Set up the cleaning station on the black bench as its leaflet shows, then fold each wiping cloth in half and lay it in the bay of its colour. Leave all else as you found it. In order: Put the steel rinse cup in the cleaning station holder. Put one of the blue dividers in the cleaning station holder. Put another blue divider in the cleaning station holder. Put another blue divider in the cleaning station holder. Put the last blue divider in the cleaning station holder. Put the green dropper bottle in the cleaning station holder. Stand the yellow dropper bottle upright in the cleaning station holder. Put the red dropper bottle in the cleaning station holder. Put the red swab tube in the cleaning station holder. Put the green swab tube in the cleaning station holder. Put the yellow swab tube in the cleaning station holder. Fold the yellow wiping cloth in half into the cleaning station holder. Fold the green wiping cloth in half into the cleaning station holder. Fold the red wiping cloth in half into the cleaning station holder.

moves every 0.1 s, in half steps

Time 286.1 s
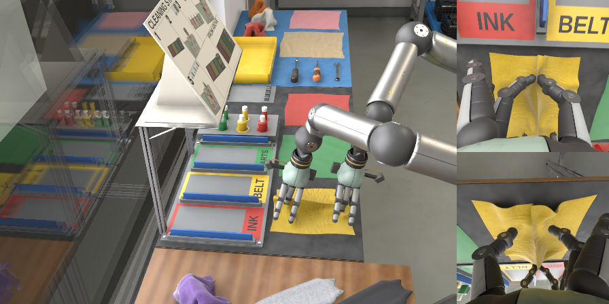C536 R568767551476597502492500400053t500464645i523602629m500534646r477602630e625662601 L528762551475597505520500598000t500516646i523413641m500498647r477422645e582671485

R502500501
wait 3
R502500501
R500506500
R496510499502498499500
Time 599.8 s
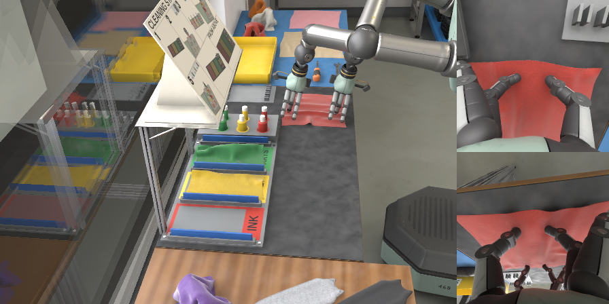C536 R589772695477597505483501402040t500470645i523600631m500528647r477600632e639663745 L544770703476597505517499598041t500530645i523400632m500471646r477401632e599681639

hold
R502502501i500501498 L504502501i500497497
R502506501 L504506501
R504508501 L502508501i500499499
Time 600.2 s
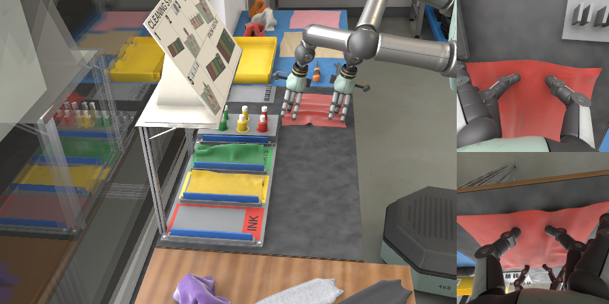C536 R589772695476597505483501402041t500470645i523602629m500528646r477600632e639663745 L544770703476597505517499598042t500530645i523398629m500471646r477401633e599681639

R504510501i500501500 L502508501498500499500
Ri500499501
R502508501i500500501 L502510501
Rm500501500
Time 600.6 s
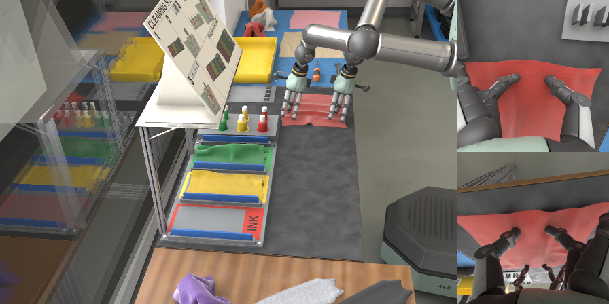C536 R589772695476597505483501402041t500470645i523603629m500528646r477600632e639663744 L544770703476597505517500599042t500530644i523397629m500470646r477401633e599681640

Rt500499500 Lm500501501
Rm500502501
hold
Rt500501501m500500501r500503497 L502510499t500499501m500502501
R502508501500500500500t500504501m500496501 Lt500496500m500505500
R502508499t500508500m500493500 L501510496t500492500m500508500
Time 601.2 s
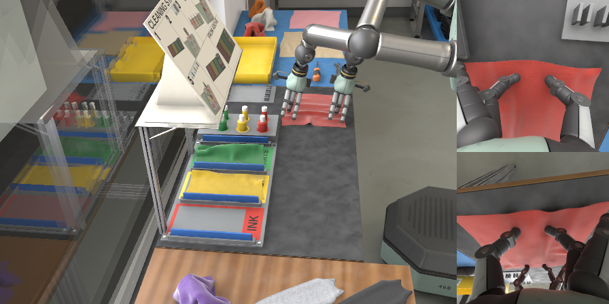C536 R589772695476597505483501402040t500470645i523603629m500528647r477600632e639663744 L544770703476597504517500599041t500530645i523397629m500471647r477401633e599681640

R503510497t500508500m500493500 L502512494t500490500m500511500
R501510496t500505499i500499501m500494499r500502498 L502512494t500496499i500501501m500506499r500497497
R502510494t500508498i500496504m500489497r500499500 L502512494t500493498i500505505m500512497r500499499
R502512494501500498500t500510497i500494505m500487496r500496503 L502512494t500491497i500506505m500515495r500503503
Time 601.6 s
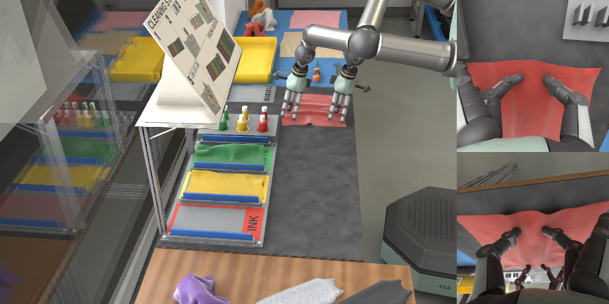C536 R589772695476597507482502402031t500471645i523600631m500520645r477597634e639663743 L544770703476597505517499598028t500525644i523400631m500480645r477403634e599681639

Rt500510497i500493505m500490497r500495504 L500512492i500506505m500512497r500505504
R501510490t500510498i500494505r500496503 L502510488t500492498i500506505r500506504
R502508488i500493505m500497500r500497502 L500510485498500499500t500492499i500506505r500505504
R500508485t500510498i500493504m500498500 L500510485t500491499i500507505m500502500r500505503
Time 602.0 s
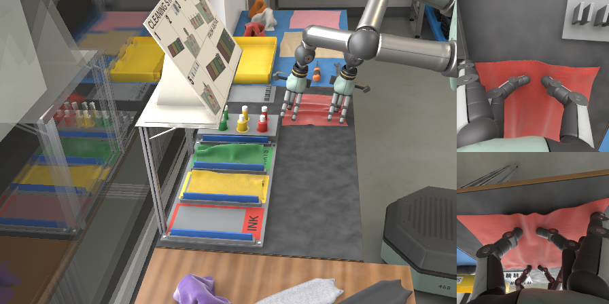C536 R588772695477597508482504402021t500474644i523592638m500512643r477589640e639663742 L544770703476597506518498598017t500523644i523407637m500488643r477409639e599681638

R502508486t500510498i500493504m500498500 L500510485m500502500r500505503
R502508488498498499500i500493504m500498500r500501499 L498510485m500502500
Rt500509499i500493504m500498500 Lt500491498i500503502m500503499r500505503
Rt500507499i500493504m500497500 Li500504502r500505503
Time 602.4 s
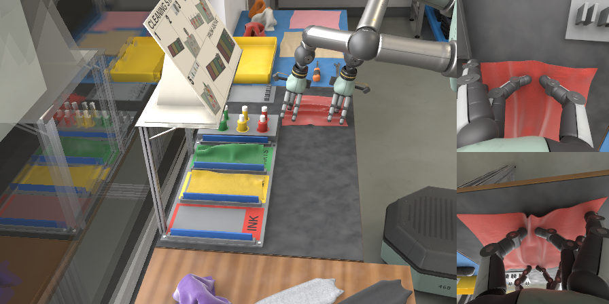C536 R588772693477597506483502402011t500482643i523587640m500510643r477585642e639664741 L544770702476597506518499598010t500519643i523412641m500491643r477413641e599681637

Rt500505500i500493504m500497500r500503498 Lt500492499i500503502m500502500r500505503
R503508497502500501500t500505499m500497499 Lt500494499i500502501
Rt500505500m500499500 Lt500496500i500502501m500499501r500504502
Rt500503500m500502501r500504497 Lt500497500i500500499m500497502r500502501
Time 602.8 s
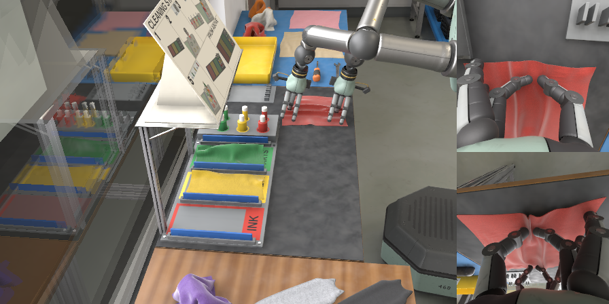C536 R588772693476597506482502402005t500485643i523586641m500508643r477585642e639664742 L544770702476597505518499598007t500517644i523416643m500492643r477414641e599681638

Rt500501501i500496502m500503502r500506496 Lt500498500i500498499m500496502r500500499
Rt500500501i500499500m500504502r500508494 Li500497498m500496502r500499499
Rt500499501i500503499r500509493 Lt500499500i500495497m500497501r500496497
Ri500505497r500509493 Lt500499501i500494496r500494496
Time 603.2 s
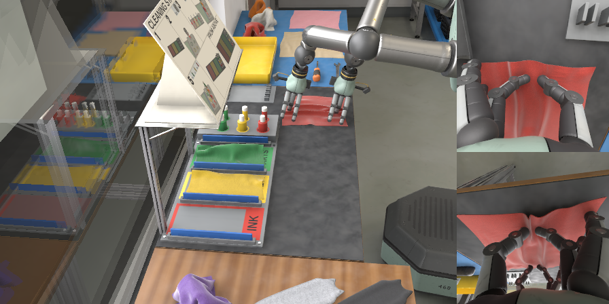C536 R588772693476597506482502402008t500485643i523588640m500511645r477589640e639664742 L544770702476597506518499598011t500517644i523412640m500488645r477412639e599681638

Ri500506496m500502501r500509493 Lt500500501i500493495m500498501r500493496
Ri500506495m500502501r500509493 Li500494496m500498501r500494496
Rr500502499 Li500495496m500498501r500495497
Ri500505496r500502499 Li500496497r500496497
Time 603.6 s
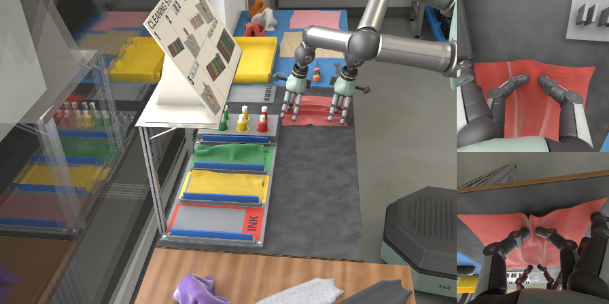C536 R588772693476597507483503402009t500485643i523594636m500512645r477593638e639664741 L544770701476597506518498598012t500517644i523405635m500487646r477403634e599681637

Ri500505496r500502499 Li500497497
Ri500505496 Li500497498r500497497
Rr500502499
Li500498499
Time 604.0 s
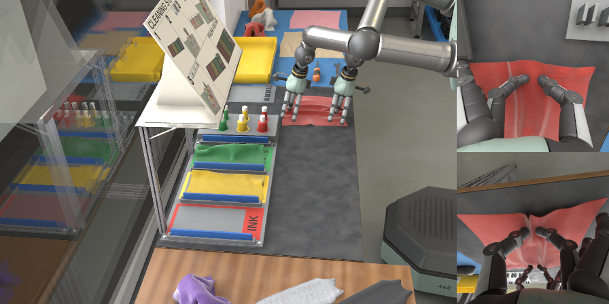C536 R588772693476597507483503402009t500485643i523599632m500512645r477595636e639664741 L544770701476597506518498598012t500517644i523400632m500487646r477404635e599681637

Rr500502498 Li500499499m500498501
Li500499499
Lr500495496
hold
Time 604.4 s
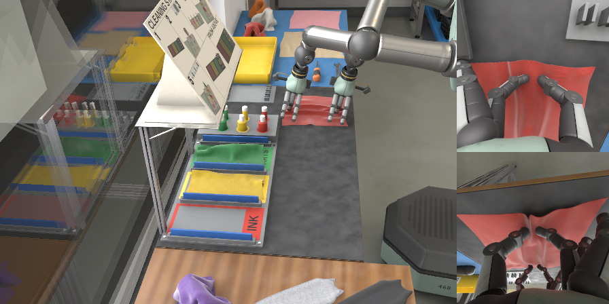C536 R588772693476597507483503402009t500485643i523599631m500512645r477592638e639664741 L544770701476597506518498598012t500517644i523401633m500487646r477402633e599681637

hold
L500500494t500502501i500497497m500496501
L500488494t500510501i500496496m500488501r500498498
L501478498t500517501m500481501
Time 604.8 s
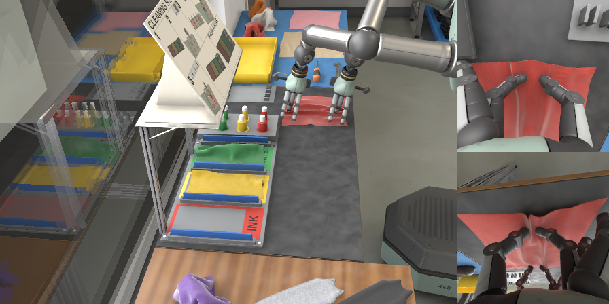C536 R588772693477597507483503402009t500485643i523599631m500511645r477592638e639664741 L544769701477597505517499598024t500522645i523401633m500480647r477399631e599681637

L503472505t500518500m500482500r500498498
L505482504r500497497
hold
L500498500
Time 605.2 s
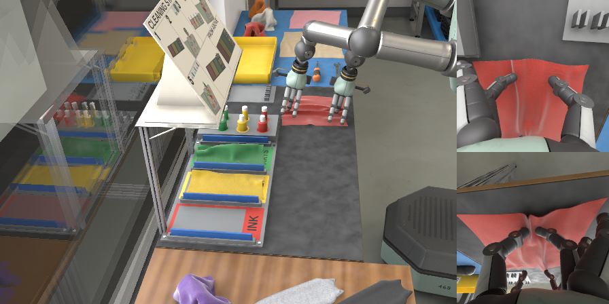C536 R588772693476597507483503402009t500485643i523599631m500511645r477592638e639664741 L544766701477597505517499598054t500537645i523401633m500465647r477400631e599679637

Lm500499500
Ri500503498r500505496
hold
R502508499500500500500i500503498
Rr500505496
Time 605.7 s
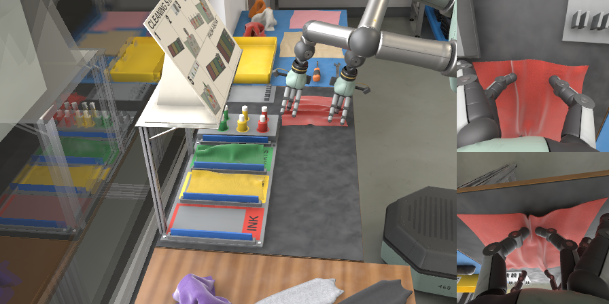C536 R588772693476597508482504402009t500485643i523603629m500511645r477593637e639664740 L544766701477597505518500598055t500537645i523401633m500465647r477400631e599679638

Ri500501499
Rr500505496
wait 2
Rt500516496r500505496
Rt500516495
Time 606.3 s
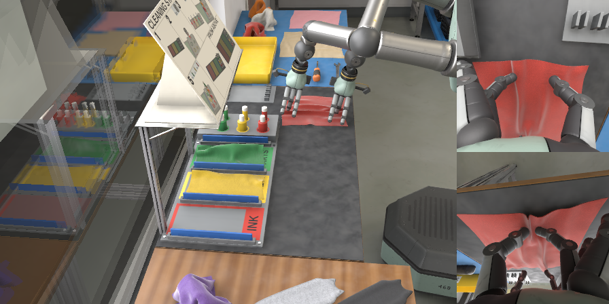C536 R588772693476597508482504402008t500486643i523603628m500512645r477597634e639664740 L544766701476597505518500598055t500537645i523401633m500465647r477400631e599679638

Rr500505496
R504506501t500510496r500504496
Rt500510496r500504496
Rt500511496r500504496
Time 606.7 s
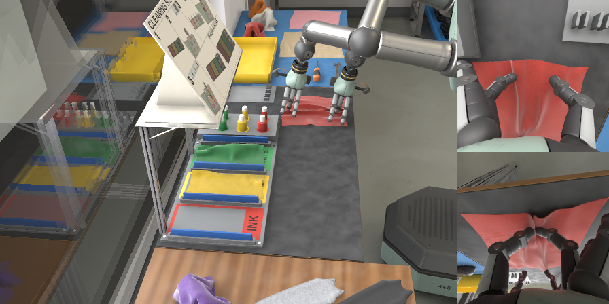C536 R588772693476597508482503402001t500494642i523603628m500512644r477600632e639664741 L544766701477597505517500598055t500537645i523401633m500465647r477400631e599679638

Rt500511495
Rt500512495
Rr500505496
Rt500512494m500499501
Rt500513494
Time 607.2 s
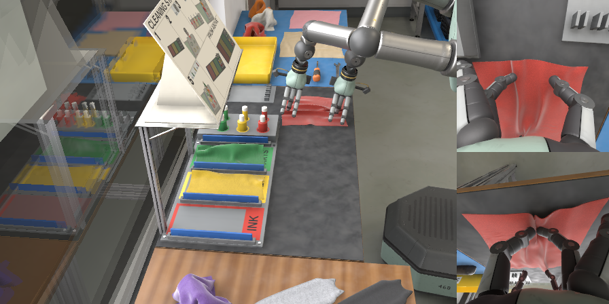C536 R588772693476597508482503402000t500496642i523603628m500514645r477603628e639664741 L544766701476597505518500598055t500537645i523401633m500465647r477400631e599679638

Rr500500499
hold
hold
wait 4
R502504494
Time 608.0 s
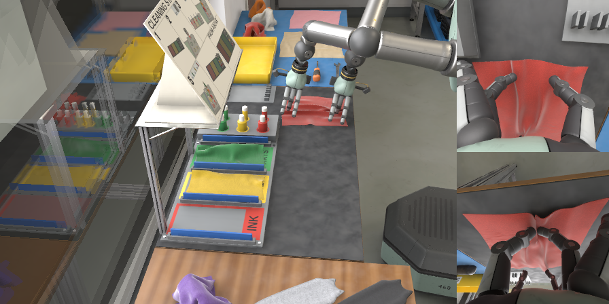C536 R588772693476597508482504402000t500497643i523603628m500515645r477602629e639663741 L544766701476597505517500598055t500537645i523401633m500465647r477400631e599679638

R502500494
R501494496r500500501
R502490499
R504488501r500501500
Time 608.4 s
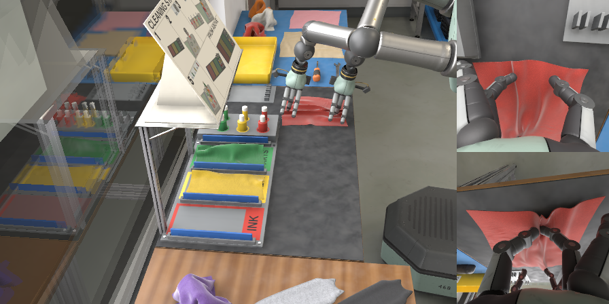C536 R588771693477597507483503402000t500502640i523603628m500519647r477603629e639663741 L544766701477597505517499598055t500537645i523401633m500465647r477400631e599679638

R504486501
R502484501
R502482501r500501499
hold
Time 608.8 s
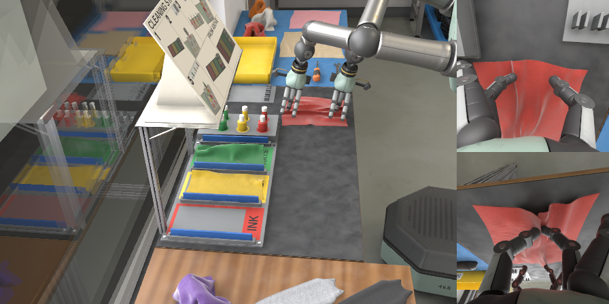C536 R588768693477597507483503402000t500503640i523603628m500519647r477604628e640661741 L544766701477597505517500598055t500537645i523401633m500465647r477400631e599679638

hold
hold
hold
Rm500492500
Rm500488496
Rm500487496
hold
hold
Rm500487496
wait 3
R502498499t500492504i500498502m500492497r500498502
R501500496t500494504i500496504m500488496r500495504
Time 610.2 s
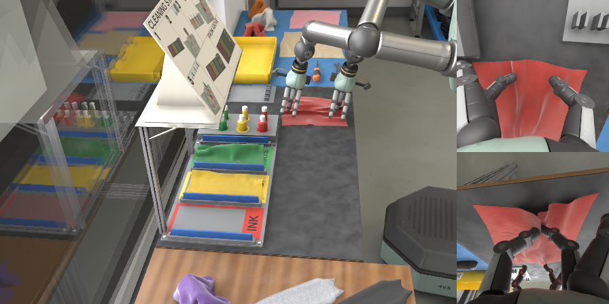C536 R588768692477597507483503402000t500501641i523603629m500517648r477603629e640661741 L544766701477597505517500598055t500537645i523401633m500465647r477400631e599679638

R501500496t500495503i500494505r500493506
R501500496i500494505r500494505
R501500496t500501500i500494505r500494505
R502500494i500494505r500494505
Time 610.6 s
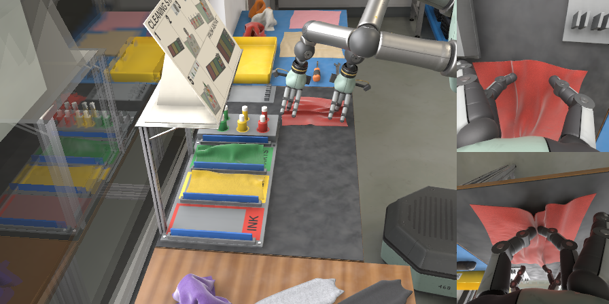C536 R588768691477597507483503402000t500497643i523596635m500514647r477595636e639662740 L544766701477597505517500598055t500537645i523401633m500465647r477400631e599679638

Ri500493505
R501500496i500495503r500498501
Ri500497502
Ri500497502
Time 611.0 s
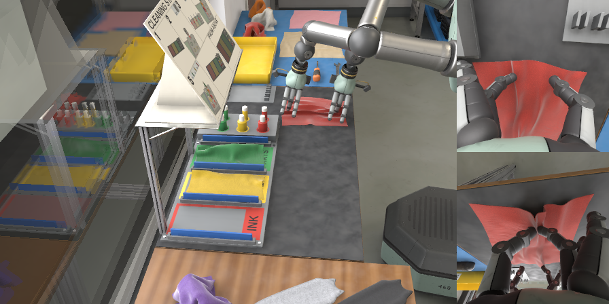C536 R588769690477597507483503402000t500497643i523590639m500514647r477589640e639662739 L544766701477597505517500598055t500537645i523401633m500465647r477400631e599679638

Ri500496502
Ri500497501
Ri500498501 L502498499
Ri500498501 L503498490502498501500
L502496480504496499500
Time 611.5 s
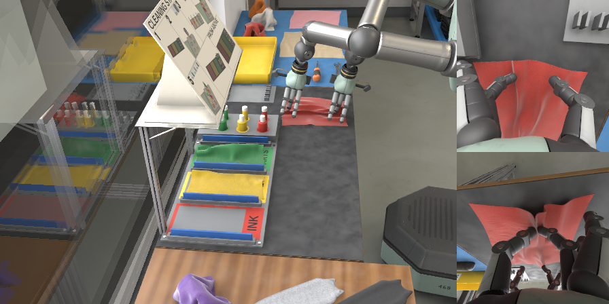C536 R588769690477597507483503402000t500497643i523586641m500514647r477588641e639662739 L544766700476597505517499599055t500537645i523401633m500465647r477400631e599679636

L503494470504496499500
L503496463506496500500
L502504467506496500500
L502512471506498500500
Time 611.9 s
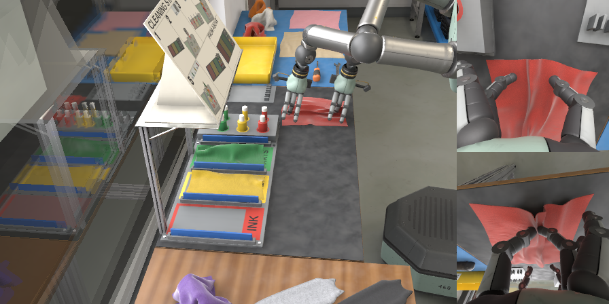C536 R588769690477597507483503402000t500497643i523585642m500514647r477588641e639662739 L544766693477597509514495599055t500537645i523401633m500465647r477400631e598679626

L503516482506498500500
L503514490504500499500
R504498501 L503508497502500499500
L504502499
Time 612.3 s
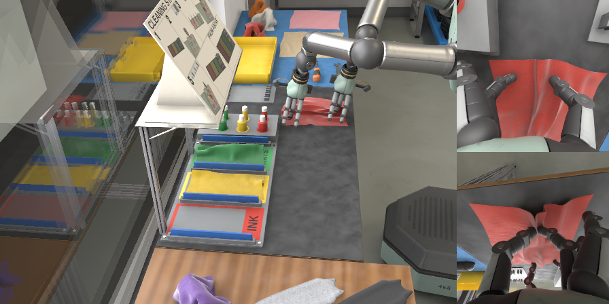C536 R588769690477597507483503402000t500497643i523585642m500514647r477588641e639662739 L544769690477597512513491599055t500537645i523401633m500465647r477400631e598681621

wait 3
L502500501
hold
L502502501
Lm500499500
hold
hold
L502502499
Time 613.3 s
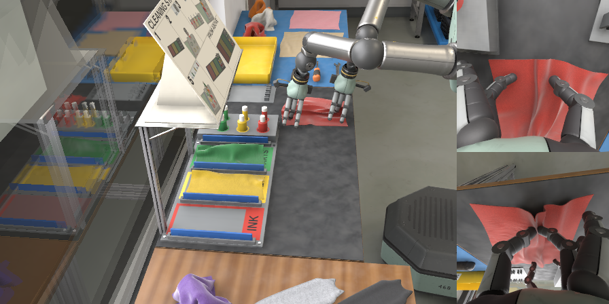C536 R588769690477597507483503402000t500497643i523585642m500514647r477588641e639662739 L544769690477597512513491599055t500537645i523401633m500465646r477400631e598681622

L502502494
L502502492m500498501
L501500490
L501502490m500495501
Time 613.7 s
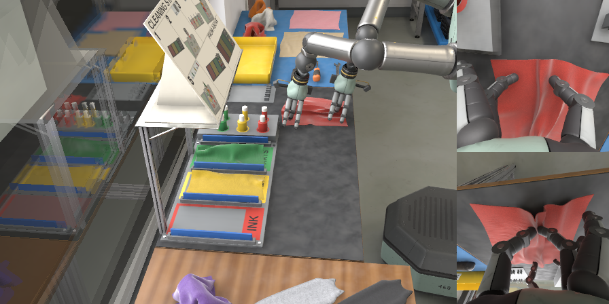C536 R588769690477597507483503402000t500497643i523585642m500514647r477588641e639662739 L543769689477597512513491599052t500537645i523401633m500467646r477400631e598681620

L501502490m500494501
L502502488
L502502488m500492501
L502502488
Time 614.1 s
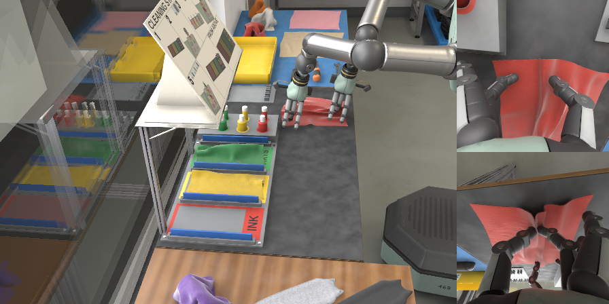C536 R588769690477597507483503402000t500497643i523585642m500514647r477588641e639662739 L543769687477597512513491599052t500537645i523401633m500468646r477400631e598681619

L502502488m500491501
L501502490m500491501
Lm500490501
hold
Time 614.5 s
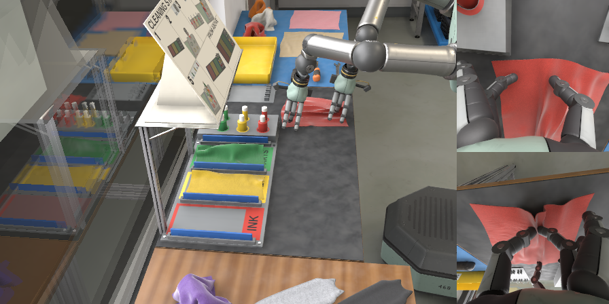C536 R588769690477597507483503402000t500497643i523585642m500514647r477588641e639662739 L543769686477597512513491599054t500537645i523401633m500465646r477400631e598681617

Lm500490501
hold
L502498499m500490502
L502492499498500499500
L502488501498500501500
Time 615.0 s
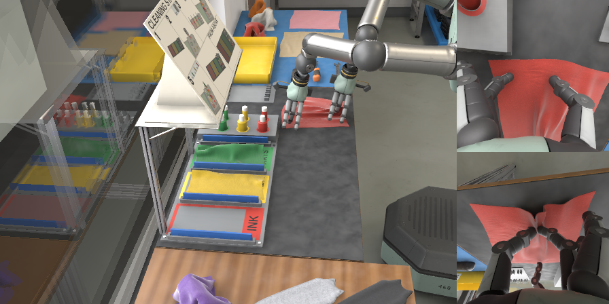C536 R588769690477597507483503402000t500497643i523585642m500514647r477588641e639662739 L543769685477597511513492599062t500537645i523401633m500457648r477400631e598681618

L501484502498500501500m500497500
L501484504m500505499
Lm500507499
Lm500507499
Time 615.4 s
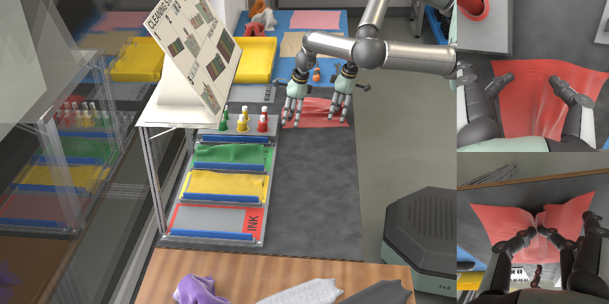C536 R588769690477597507483503402000t500497643i523585642m500514647r477588641e639662739 L543767686477597510513493599058t500537645i523401633m500461647r477400631e598679619

hold
hold
L503498509498502501500t500497500m500503500r500498498
L505498518496504501500t500495500m500505500
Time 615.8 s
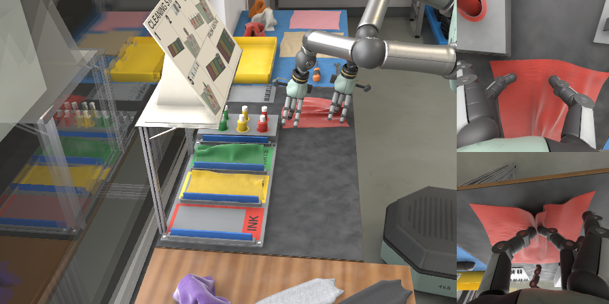C536 R588769690477597507483503402000t500497643i523585642m500514647r477588641e639662739 L543767687477597509514494599054t500536645i523401633m500465647r477400631e598679620

L504496528494504500500m500505500
L504496535494504500500t500498500i500496497
L505498537495504503500t500495499i500498498m500508498r500499499
L504500535495504503500t500499500i500497497m500501500r500497497
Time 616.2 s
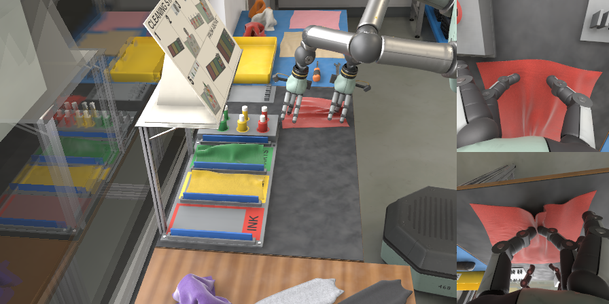C536 R588769690477597507483503402000t500497643i523585642m500514647r477588641e639662739 L543767694476597506517498598042t500532645i523400631m500472646r477401632e598679628

L503504530494504500500t500496499i500499499m500505499r500498498
L503508526496502501500t500500501i500498498m500498501r500496496
L502512520
L503510509t500501500r500496496
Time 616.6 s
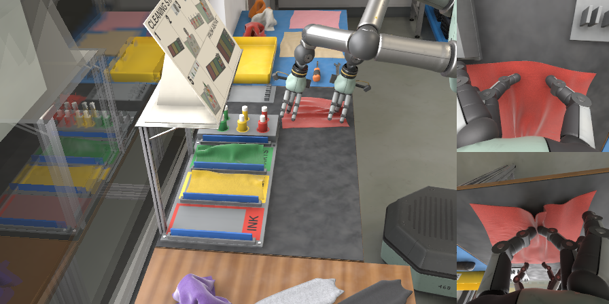C536 R588769690477597507483503402000t500497643i523585642m500514647r477588641e639662739 L543769699476597504519501598043t500532645i523398629m500471647r477401632e599680636

L503506503
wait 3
Li500499499r500498498
hold
Lr500498498
Lr500498498
Lr500498498
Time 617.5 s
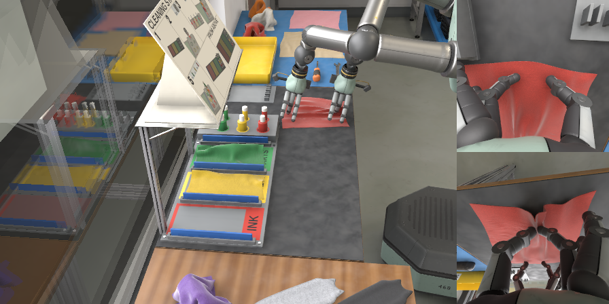C536 R588769690477597507483503402000t500497643i523585642m500514647r477588641e639662739 L543769699476597504519500598044t500532645i523397628m500470647r477404635e599681636

Lr500498498
Lr500498498
Lr500498498
Lr500498498
Lr500498498
Lr500498498
Lr500498499
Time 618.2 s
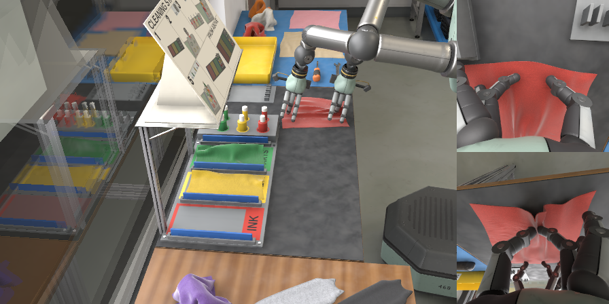C536 R588769690477597507483503402000t500497643i523585642m500514647r477588641e639662739 L543769699476597504519500598044t500532645i523397628m500470647r477409639e599681636

Lr500495496
L502502501
L502506501r500494495
L502510501r500491493
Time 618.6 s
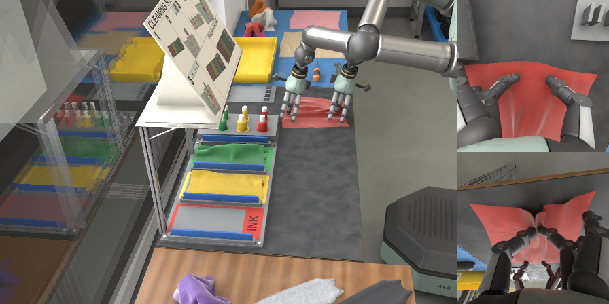C536 R588769690477597507483503402000t500497643i523585642m500514647r477588641e639662739 L543770699476597504519500598044t500531644i523397628m500470647r477403634e599681636

L504510501r500492493
L502510499498502499500
hold
hold
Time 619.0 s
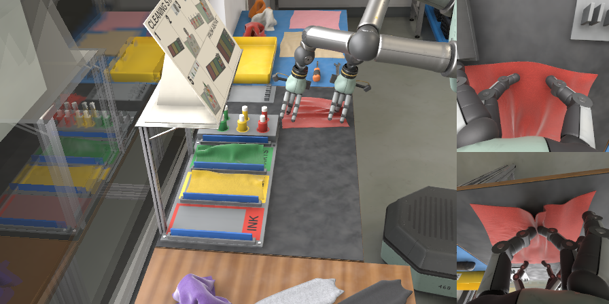C536 R588769690477597507483503402000t500497643i523585642m500514647r477588641e639662739 L543770699476597504519500598044t500531644i523397628m500470646r477397628e599681637

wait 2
Lt500500501
Lt500488502
hold
L502512499
hold
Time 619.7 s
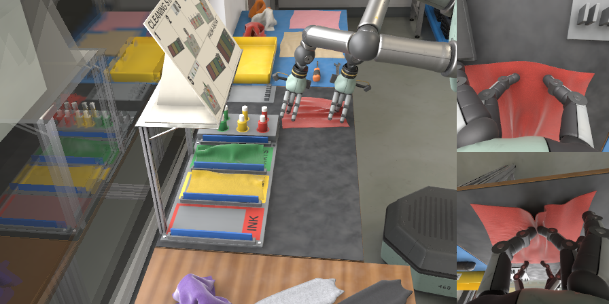C536 R588768691477597507482503402000t500497643i523585642m500514647r477588641e639662739 L544770701476597505520499598039t500526646i523397628m500470647r477396628e599681637

hold
L501514490
hold
hold
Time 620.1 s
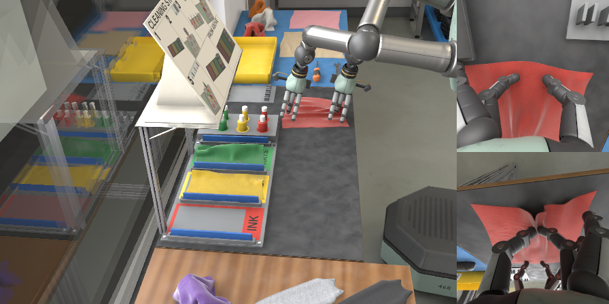C536 R588769691477597507483503402000t500497643i523585642m500514647r477588641e639662739 L544770701476597506520499598038t500526647i523397628m500470647r477396628e599681636

hold
L501514490498498499500
hold
L501512490498500499500
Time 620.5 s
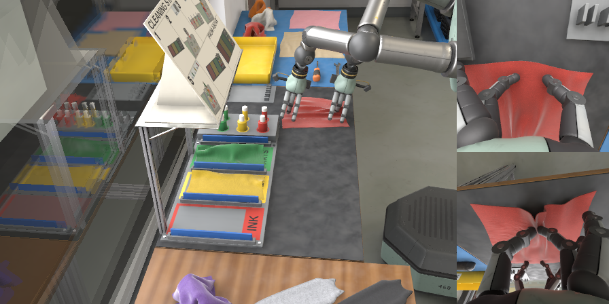C536 R588769690477597507483503402000t500497643i523585642m500514647r477588641e639662739 L544770701477597507519497598038t500526647i523397628m500470647r477396628e598681635

L501512490500500500500
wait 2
Lm500498501
Lt500494499
hold
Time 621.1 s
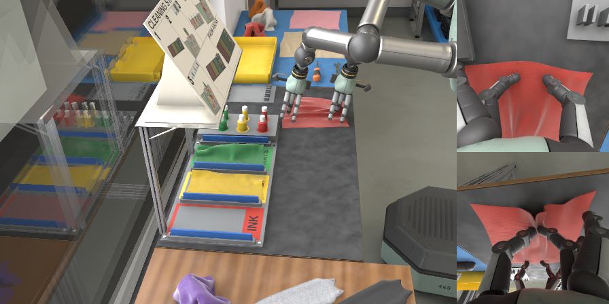C536 R588768690477597507483503402000t500497643i523585642m500514647r477588641e639662739 L544770700476597509519496598037t500526647i523397628m500471647r477396628e598681634

hold
Lt500495499
L500510492499500498500
hold
L502510494
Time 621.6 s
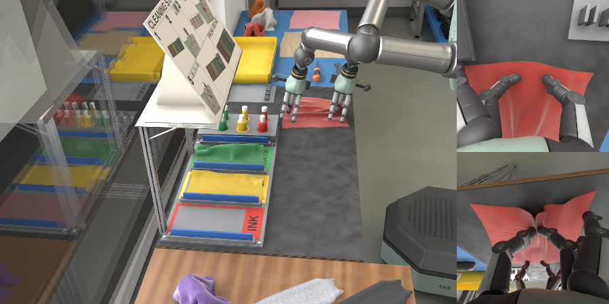C536 R588769690477597507483503402000t500497643i523585642m500514647r477588641e639662739 L543770700477597509519496598035t500525647i523397628m500472646r477396628e598682633

Lt500494500
Lt500492500
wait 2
Lt500485497
Lt500477492
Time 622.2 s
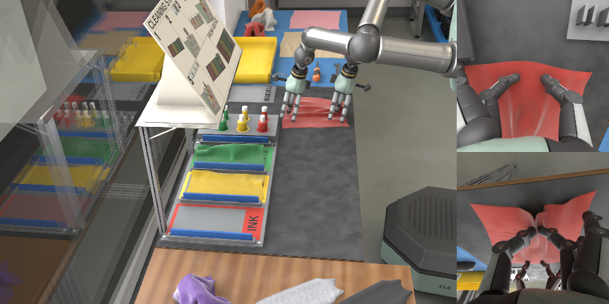C536 R588768690477597507483503402000t500497643i523585642m500514647r477588641e639662739 L544770700477597509520495598033t500522648i523397628m500470647r477396628e598681633

hold
Lt500484493
hold
hold
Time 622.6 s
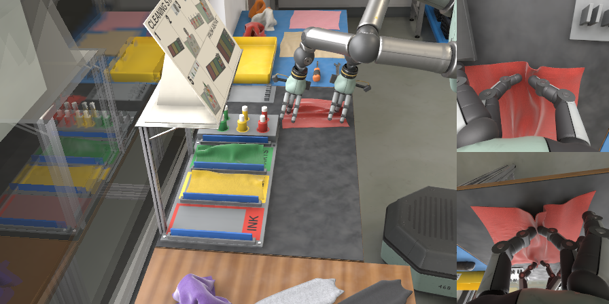C536 R588769690477597507483503402000t500497643i523585642m500514647r477588641e639662739 L543770699477597508519496598009t500500640i523397628m500474646r477396628e598682634

hold
hold
hold
L502498499500498500500m500497501
L502488499
